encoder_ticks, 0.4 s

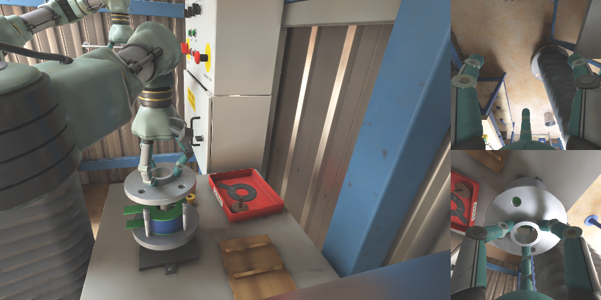R joints 82 72 -74 127 -129 121 30, 367 -352 193, 0 0 -100, -96 29 0, 46, tips 0 -30 146, 26 16 146, -28 17 146. L joints 117 46 -96 110 -108 119 -54, 439 219 329, 0 0 -100, 21 -98 0, 142, tips 0 82 147, 71 -41 147, -71 -41 147. Torso joints 378. Base. Camera 235 -782 462, 51 74 -43, 84 -54 5
2981,2873,1205,3493,585,3429,2387,46,0,-30,146,26,16,146,-28,17,146,3376,2568,961,3295,816,3402,1434,142,0,82,147,71,-41,147,-71,-41,147,378,0,0,2048

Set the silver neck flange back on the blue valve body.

2991,2891,1203,3477,587,3433,2346,32,0,2,129,-13,-6,119,14,-8,117,3376,2570,961,3296,815,3401,1434,142,0,82,147,71,-41,147,-71,-41,147,378,0,0,2048
